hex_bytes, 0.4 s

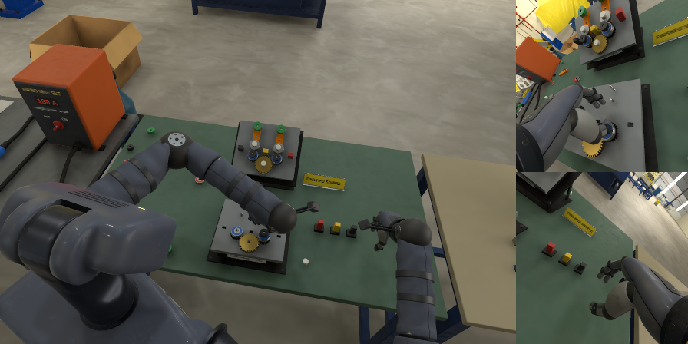R 380 807 484, 0 100 0, 21 0 98, 48, tips 15 15 124, 24 78 126, 6 78 125, -10 40 65, -21 39 59. L 59 834 535, 1 100 1, 37 0 -93, 35, tips 19 -34 120, 24 -84 125, 6 -84 125, -10 -40 66, -21 -39 60. Base. Camera 938, 3 74 67, 100 -4 0

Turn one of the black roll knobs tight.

7FD7F88028008008007F08008008008008008008008008008008008008008008007DA8428018008008004F67DD8EA8008008008008008008008008008008008008008008007FB
